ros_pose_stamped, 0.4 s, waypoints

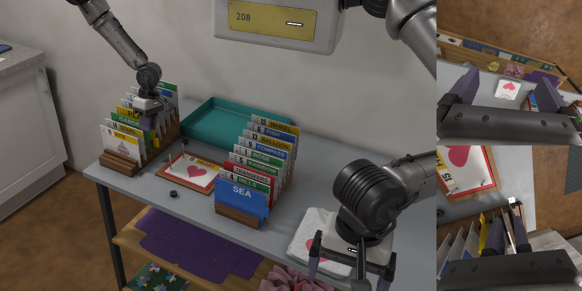R 18 -415 189, 21 0 -98, 96 -16 21, 18. L 536 289 387, 0 0 -100, 0 -100 0, 94. Base. Camera 1016 275 943, -75 -33 -57, -40 92 0
right_pose: {position: {x: 0.0179, y: -0.4155, z: 0.1893}, orientation: {x: 0.756, y: 0.645, z: 0.083, w: 0.069}}
right_gripper: {position: 0.0181}
left_pose: {position: {x: 0.5359, y: 0.2892, z: 0.3867}, orientation: {x: -1.000, y: 0.000, z: 0.000, w: 0.000}}
left_gripper: {position: 0.0940}
base: {forward: 0.0000, left: 0.0000, turn_left: 0.000}

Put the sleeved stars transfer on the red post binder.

right_pose: {position: {x: 0.0116, y: -0.4576, z: 0.1465}, orientation: {x: 0.748, y: 0.664, z: 0.003, w: 0.001}}
left_pose: {position: {x: 0.5358, y: 0.2894, z: 0.3867}, orientation: {x: -1.000, y: 0.000, z: 0.000, w: 0.000}}
base: {forward: 0.0000, left: 0.0001, turn_left: 0.000}
